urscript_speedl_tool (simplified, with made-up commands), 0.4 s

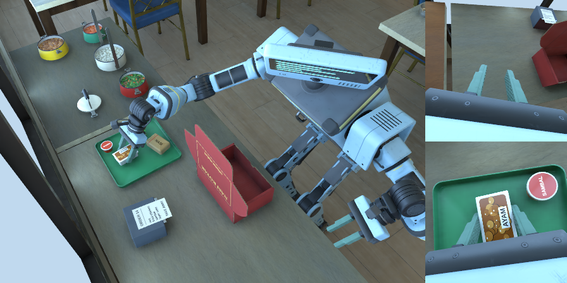R -366 1150 879, -43 84 -33, -63 -1 78, 56. L 308 950 439, -75 64 -17, -23 -1 97, 35. Base. Camera 1175, -2 78 63, 100 2 0

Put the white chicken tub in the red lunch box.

right: speedl(in_tool([0.049, -0.007, -0.111, -0.02, 0.00, 0.03]), a=5)
right: rq_move(135)
left: speedl(in_tool([0.000, 0.000, 0.000, 0.00, 0.00, 0.00]), a=5)
left: rq_move(173)
set_base([0.000, 0.000, 0.000])
